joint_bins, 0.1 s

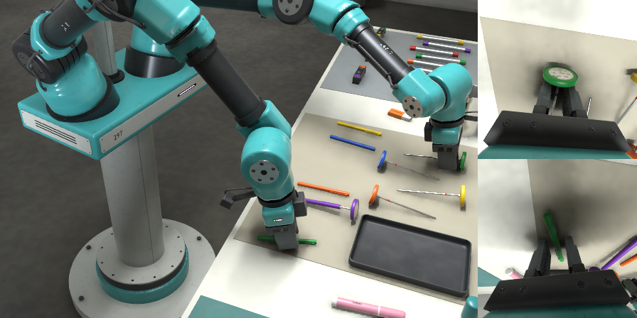R joints 2 48 98 -32 23 -4, 705 -269 16, 23 12 -97, -47 88 0, 28. L joints -8 76 41 -29 55 -150, 894 153 16, 24 4 -97, 15 -99 0, 21. Camera 1031 -945 750, -44 67 -59, 84 55 1

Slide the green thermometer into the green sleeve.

128 128 128 128 128 128 4 128 128 128 128 128 128 5
